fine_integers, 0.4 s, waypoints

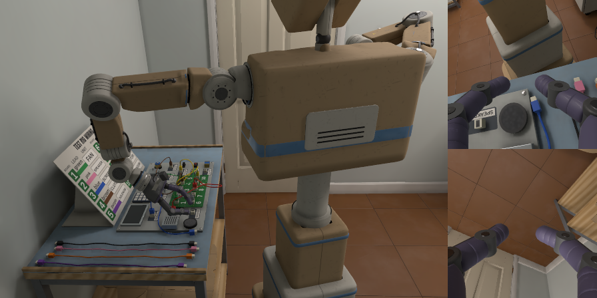R 321 -253 231, 17 4 -98, -26 97 0, 26, tips 0 -21 146, 0 21 147. L 77 394 120, -15 -77 -62, -90 37 -24, 24, tips 0 20 146, 0 -20 147. Base. Camera -842 430 772, 88 -16 -45, -20 -98 -5
32131,-25347,23137,-3878,29399,283,2563,0,-2137,14621,0,2087,14651,7691,39407,12017,12175,-20652,8701,2356,0,2048,14601,0,-1969,14677,0,0,0

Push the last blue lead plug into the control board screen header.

32137,-25346,23132,-3877,29400,278,2585,0,-2199,14617,0,2180,14664,7495,39387,5282,14869,-19704,10275,2388,0,2060,14606,0,-1988,14684,-3,2,4
